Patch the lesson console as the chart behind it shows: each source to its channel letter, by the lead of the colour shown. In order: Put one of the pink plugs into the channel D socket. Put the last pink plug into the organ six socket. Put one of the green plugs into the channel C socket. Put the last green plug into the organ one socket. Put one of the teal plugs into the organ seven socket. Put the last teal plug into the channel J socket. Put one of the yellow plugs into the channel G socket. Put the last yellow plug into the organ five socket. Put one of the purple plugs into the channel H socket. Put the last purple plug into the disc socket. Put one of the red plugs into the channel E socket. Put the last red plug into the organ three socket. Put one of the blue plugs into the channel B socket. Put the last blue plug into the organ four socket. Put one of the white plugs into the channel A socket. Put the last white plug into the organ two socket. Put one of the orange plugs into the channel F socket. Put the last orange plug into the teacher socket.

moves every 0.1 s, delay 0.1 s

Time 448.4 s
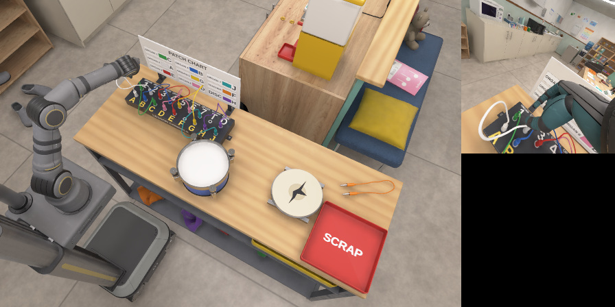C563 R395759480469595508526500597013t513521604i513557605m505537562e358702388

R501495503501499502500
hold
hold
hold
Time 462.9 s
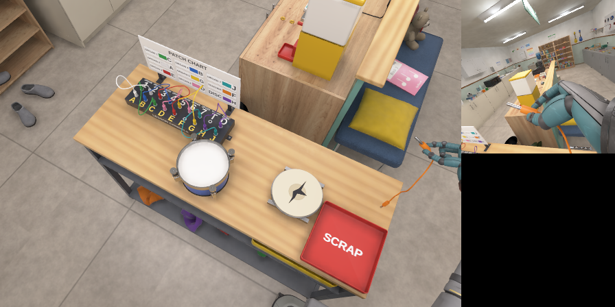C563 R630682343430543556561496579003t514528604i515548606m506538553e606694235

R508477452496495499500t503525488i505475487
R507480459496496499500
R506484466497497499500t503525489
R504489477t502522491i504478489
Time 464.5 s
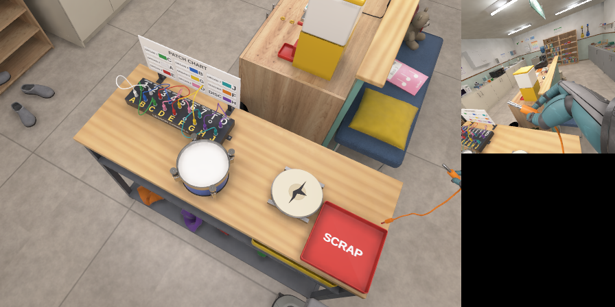C563 R633672321427548548555500584003t514528604i514549605m506538553e607692229

hold
B500502500
B500506500
B499511500
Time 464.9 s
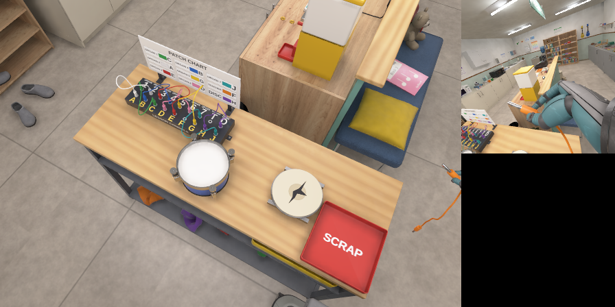C563 R633672321427548548555500584003t514528604i514549605m506538553e606692229

B499516500
B499520500
B499525500
B498529500
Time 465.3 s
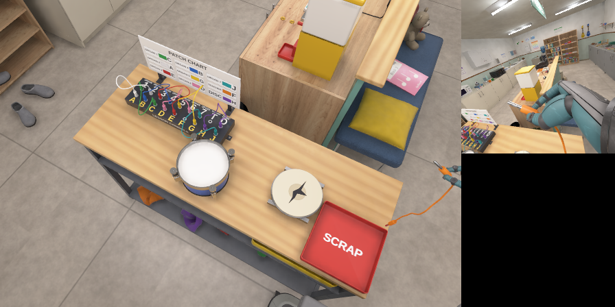C563 R628672323427548548555500584003t514528604i514549605m506538553e601692232

B498533500
B498537500
B497542500
B497546500
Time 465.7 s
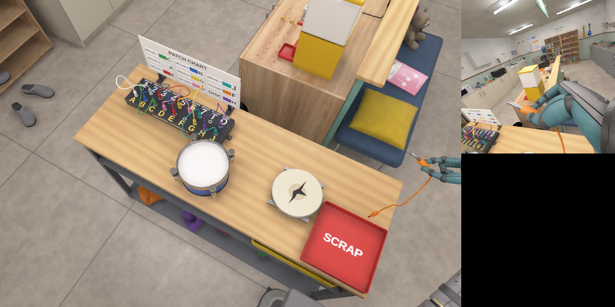C563 R615672329427548548555500584003t514528604i514549605m506538553e589692237

B497549500
B497552500
B497556500
B497559500
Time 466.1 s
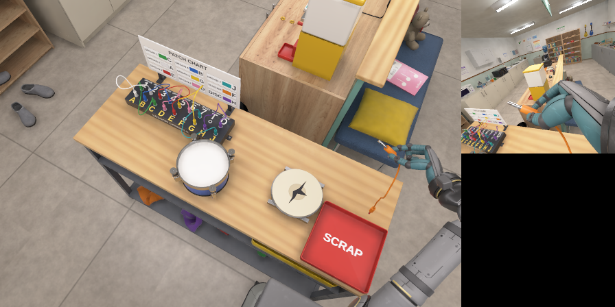C563 R597672338427548548555500584003t514528604i514549605m506538553e570692246

B496562500
B496565500
B496568500
B496569499
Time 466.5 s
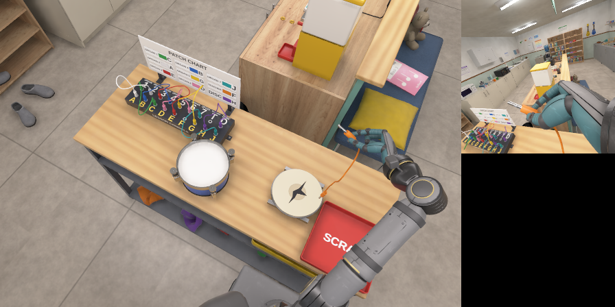C563 R573672349427548548555500584003t514528604i514549605m506538553e547692257

B496571499
B496573500
B495575500
B495576500
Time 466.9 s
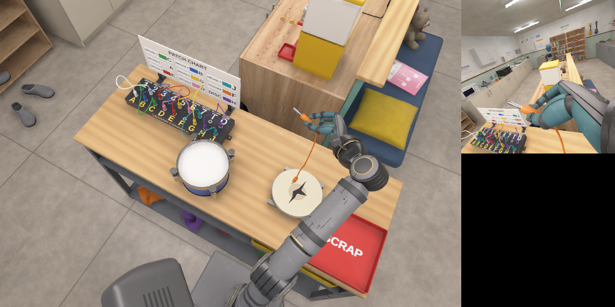C563 R547672362427548548555500584003t514528604i514549605m506538553e520692271

B496577500
B496577500
B495578500
B495578500
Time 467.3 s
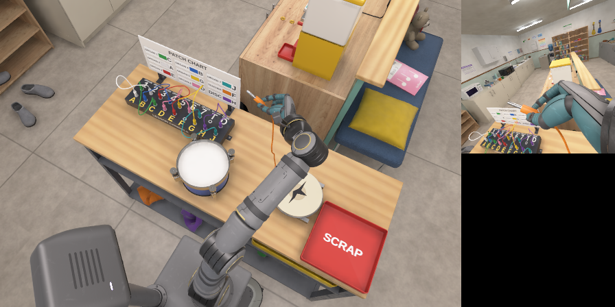C563 R517672377427548548555500584003t514528604i514549605m506538553e490692285

B495578500
B496577500
B496576500
B496575500
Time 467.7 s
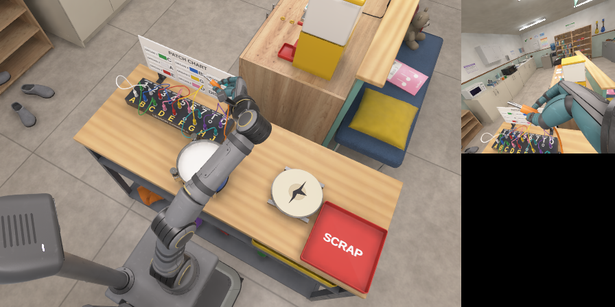C563 R487672391427548548555500584003t514528604i514549605m506538553e461692299

B495574500
B495573500
B496571500
B496569500
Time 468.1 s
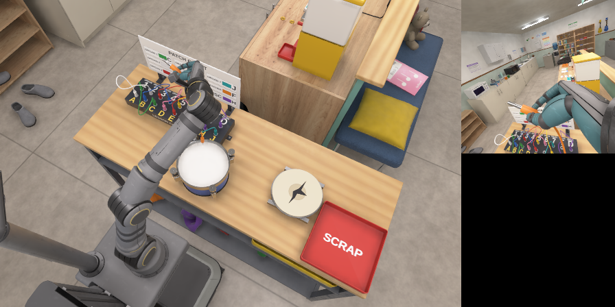C563 R459672405427548548555500584003t514528604i514549605m506538553e432692312

B496566500
B496564499
B497561499
B497558500
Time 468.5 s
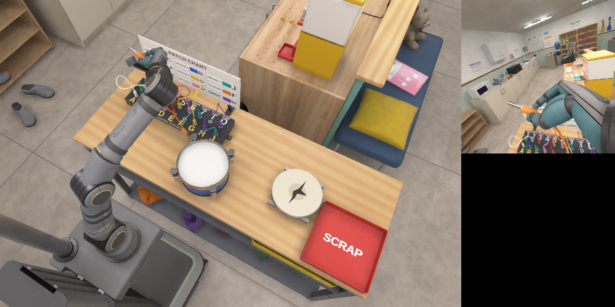C563 R433672417427548548555500584003t514528604i514549605m506538553e407692325

B497555500
B497552500
B497548500
B497544500
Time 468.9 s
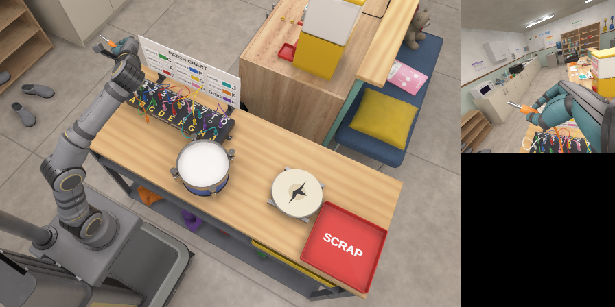C563 R412672427427548548555500583003t514528604i514549605m506538553e385692335

B497540500
B498536500
B498532500
B499527500
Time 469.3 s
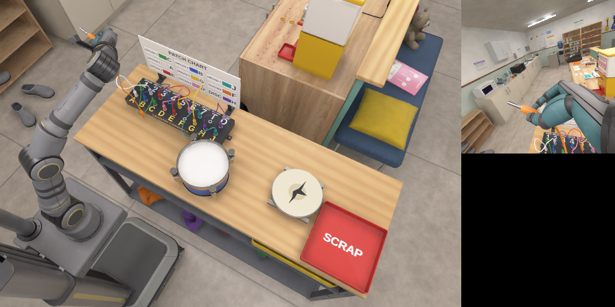C563 R396672435427548548555500583003t514528604i514549605m506538553e370692343

B499523500
B499519500
B499514500
B499509500
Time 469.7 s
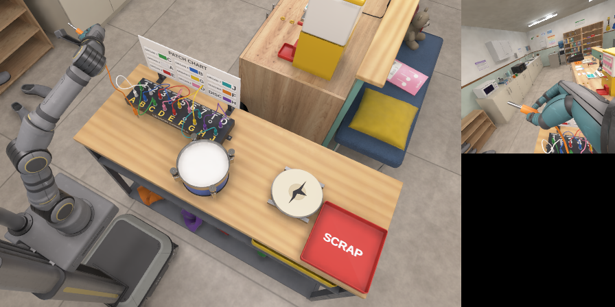C563 R387672439427548548555500583003t514528604i514549605m506538553e361692347

B500505500
hold
hold
hold
